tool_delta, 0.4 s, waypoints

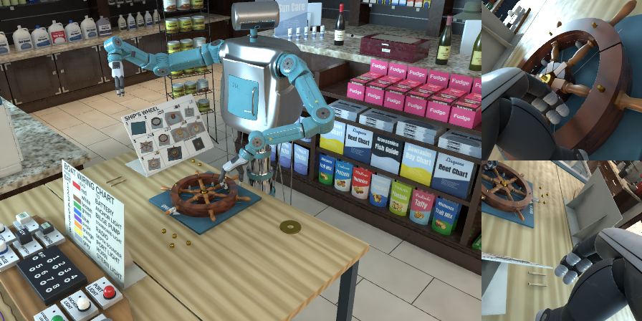R -575 638 1935, 0 100 1, 18 1 -98, 45, tips 15 17 125, 21 77 125, 4 77 125. L -61 931 1557, 0 100 -1, 97 0 25, 46, tips 15 -16 125, 21 -77 125, 4 -78 126. Base. Camera 991, -1 47 88, 100 3 0

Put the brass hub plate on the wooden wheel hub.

Rt500500500 L500500451500500500499t500499500i500500500m500500500 B500500500
